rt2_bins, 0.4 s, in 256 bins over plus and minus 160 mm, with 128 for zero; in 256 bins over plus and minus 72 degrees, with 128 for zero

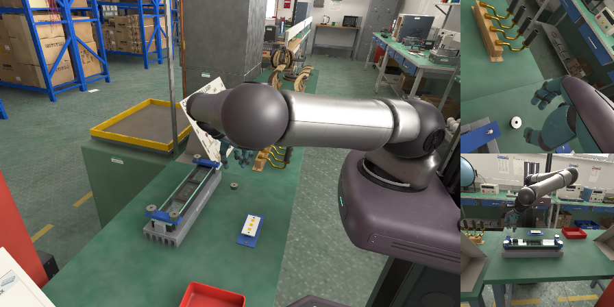R 453 -136 916, 0 0 -100, -78 -62 0, 38, tips 15 21 124, 24 73 125, 6 74 125, -10 41 61, -22 39 56. Base. Camera 258 587 1376, 24 -84 -49, -95 -30 4

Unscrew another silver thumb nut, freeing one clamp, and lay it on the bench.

0 136 126 133 128 128 60 155 128 128 128 128 128 128 128 128 128 128 128 129 128 128 131 128 128 128
